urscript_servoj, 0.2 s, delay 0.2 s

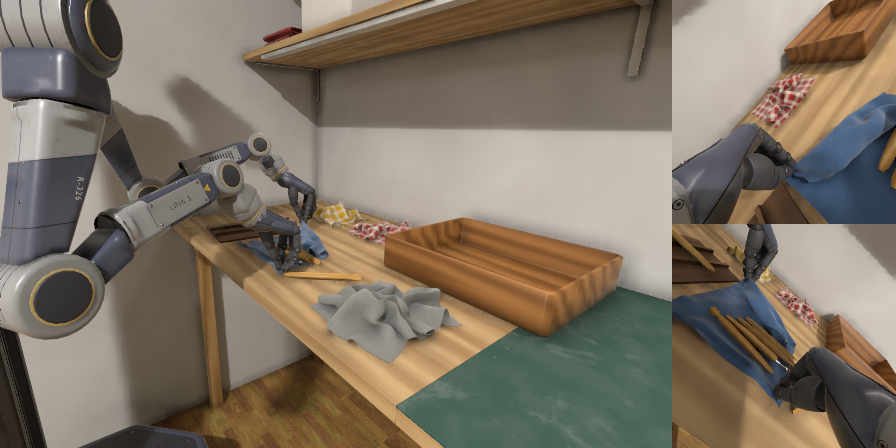R joints -54 -14 27 116 -10 -65 25, 402 -104 780, 9 2 -100, 99 11 9, 0, tips 13 44 125, 20 51 126, 2 48 126, -12 47 122, -27 49 109. L joints -1 29 -4 78 19 -72 -20, 585 109 807, 0 -8 -100, -90 43 -4, 0, tips 13 -45 124, 24 -51 126, 2 -52 126, -13 -47 122, -28 -49 109. Torso joints 554. Base. Camera 74 -766 1070, 56 78 -27, 81 -58 1
servoj([-0.9481, -0.2376, 0.4753, 2.0211, -0.1812, -1.1262, 0.4368]) # right
rq_move(255) # right
set_thumb([0.013, 0.044, 0.125]) # right
set_index([0.020, 0.051, 0.126]) # right
set_middle([0.002, 0.048, 0.126]) # right
set_ring([-0.012, 0.047, 0.122]) # right
set_little([-0.027, 0.049, 0.109]) # right
servoj([-0.0101, 0.5039, -0.0644, 1.3674, 0.3329, -1.2501, -0.3535]) # left
rq_move(255) # left
set_thumb([0.013, -0.045, 0.124]) # left
set_index([0.024, -0.051, 0.126]) # left
set_middle([0.002, -0.052, 0.126]) # left
set_ring([-0.013, -0.047, 0.122]) # left
set_little([-0.028, -0.049, 0.109]) # left
set_torso([0.554])
set_base([0.000, 0.000, 0.0000])

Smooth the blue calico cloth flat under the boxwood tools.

servoj([-0.9479, -0.2387, 0.4747, 2.0207, -0.1807, -1.1255, 0.4371]) # right
set_thumb([0.019, 0.075, 0.111]) # right
set_index([0.019, 0.033, 0.118]) # right
set_middle([0.005, 0.039, 0.121]) # right
servoj([-0.0092, 0.4737, -0.0595, 1.3733, 0.3475, -1.1909, -0.3716]) # left
set_thumb([0.019, -0.072, 0.111]) # left
set_index([0.019, -0.032, 0.117]) # left
set_middle([0.004, -0.042, 0.121]) # left
set_ring([-0.013, -0.046, 0.122]) # left
set_base([0.000, 0.000, 0.0001])
